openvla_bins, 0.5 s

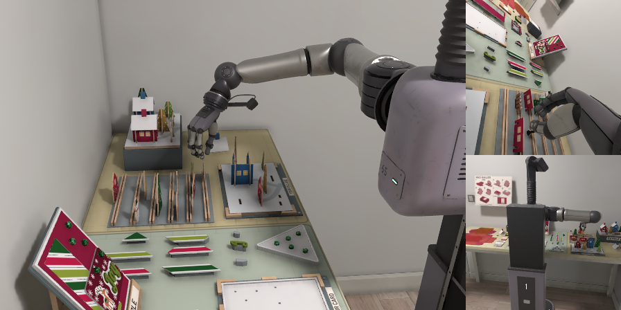R -73 -7 1138, -5 92 40, -64 28 -72, 14, tips 12 26 104, 20 53 105, 6 53 105, -8 34 55. Base. Camera 614, 1 -90 -43

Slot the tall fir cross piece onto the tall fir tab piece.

94 134 108 129 194 155 45 128 128 128 128 128 128 128 128 128 128 128 128 128 128 128
